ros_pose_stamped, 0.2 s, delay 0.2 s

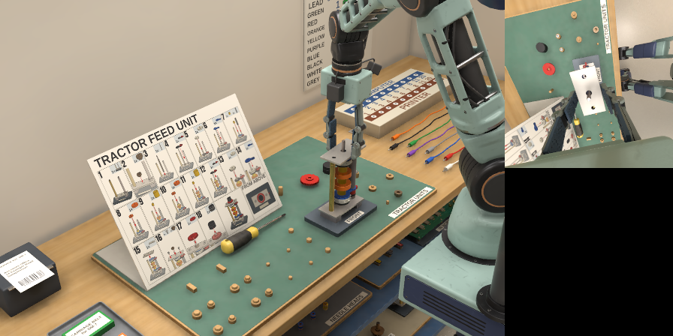R 420 -81 1007, 0 0 -100, -100 -8 0, 53. Base. Camera -379 981 1748, 62 -60 -52, -71 -70 -4
pose: {position: {x: 0.4202, y: -0.0813, z: 1.0071}, orientation: {x: -0.734, y: 0.679, z: 0.001, w: 0.000}}
gripper: {position: 0.0533}
base: {forward: 0.0000, left: 0.0000, turn_left: 0.000}

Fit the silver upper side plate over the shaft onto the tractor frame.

pose: {position: {x: 0.4190, y: -0.0802, z: 1.0088}, orientation: {x: -0.708, y: 0.706, z: 0.001, w: 0.000}}
gripper: {position: 0.0435}
